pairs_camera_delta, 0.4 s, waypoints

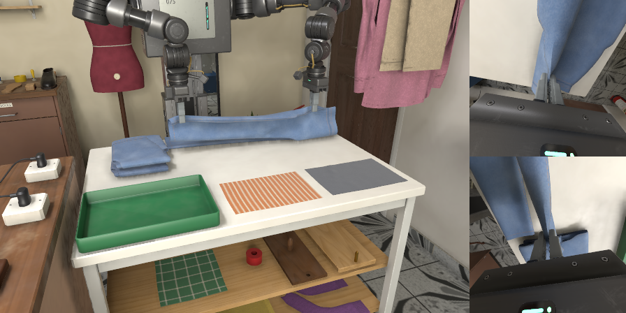R -180 -128 1188, 2 91 41, 31 38 -87, 8. L 298 -184 1322, 2 91 40, -30 -38 88, 4. Base. Camera 1313, -2 -91 -41

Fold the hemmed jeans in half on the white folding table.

R: position x=-4 y=+19 z=+19 rotation rx=+0.0 ry=+0.1 rz=+0.2 grip=+1 | L: position x=-4 y=+2 z=+12 rotation rx=+0.1 ry=-0.4 rz=-0.2 grip=-4 | base forward=+0 left=+0 turn_left=+0.0
